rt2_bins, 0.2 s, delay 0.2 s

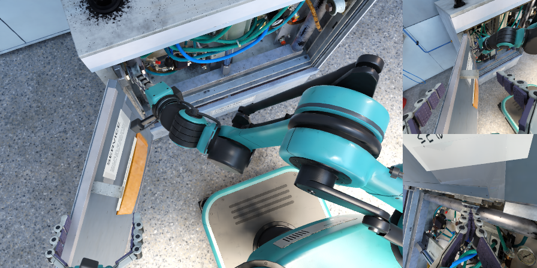R 599 256 742, 78 26 -57, 59 0 81, 0. L 287 398 928, 77 -23 -59, -32 -95 -4, 116. Camera 238 220 1585, 20 -7 -98, -35 -94 0

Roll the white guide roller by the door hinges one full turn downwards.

0 130 128 121 128 128 128 255 128 128 128 128 128 128 0
